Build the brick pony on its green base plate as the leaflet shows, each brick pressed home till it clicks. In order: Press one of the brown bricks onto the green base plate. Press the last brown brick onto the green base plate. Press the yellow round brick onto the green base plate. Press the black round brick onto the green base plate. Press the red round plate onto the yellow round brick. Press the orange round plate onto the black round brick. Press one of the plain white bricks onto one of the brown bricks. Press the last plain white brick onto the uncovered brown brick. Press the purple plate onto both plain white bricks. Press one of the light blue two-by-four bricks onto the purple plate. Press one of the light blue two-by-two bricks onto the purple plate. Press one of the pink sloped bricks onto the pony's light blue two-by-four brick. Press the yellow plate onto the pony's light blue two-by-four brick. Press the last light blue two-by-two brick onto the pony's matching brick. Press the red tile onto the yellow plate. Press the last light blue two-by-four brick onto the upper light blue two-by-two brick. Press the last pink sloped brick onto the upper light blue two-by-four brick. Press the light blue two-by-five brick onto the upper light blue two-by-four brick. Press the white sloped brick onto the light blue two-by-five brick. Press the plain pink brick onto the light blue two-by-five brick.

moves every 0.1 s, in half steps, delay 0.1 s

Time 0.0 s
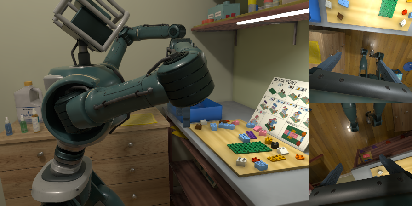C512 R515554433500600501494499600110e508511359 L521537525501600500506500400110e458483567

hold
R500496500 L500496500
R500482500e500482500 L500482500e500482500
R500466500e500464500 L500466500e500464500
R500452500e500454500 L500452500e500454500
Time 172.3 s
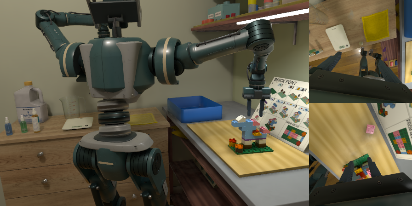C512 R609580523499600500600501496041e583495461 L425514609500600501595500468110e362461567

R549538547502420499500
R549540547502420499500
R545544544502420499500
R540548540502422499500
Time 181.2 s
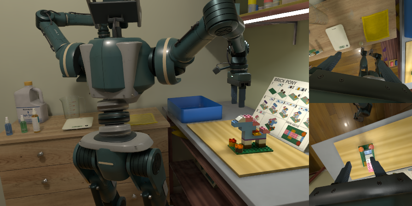C512 R575557489501600500490500599057e541479427 L425514609500600501595500468110e362461567

R478500484e492630466
R490502494e501572488
hold
hold
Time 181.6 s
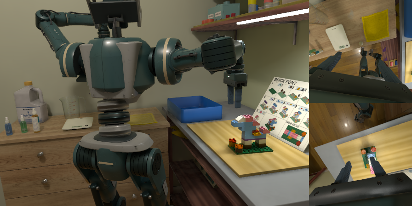C512 R571557486501600500490500599057e538503418 L425514609500600501595500468110e362461567

hold
hold
hold
hold
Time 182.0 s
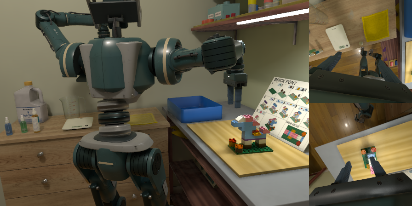C512 R571557486501600500490500599057e538503418 L425514609500600501595500468110e362461567

hold
hold
hold
hold
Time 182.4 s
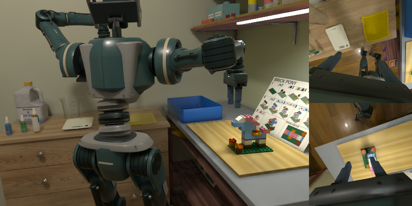C512 R571557486501600500490500599057e538503418 L425514609500600501595500468110e362461567

done
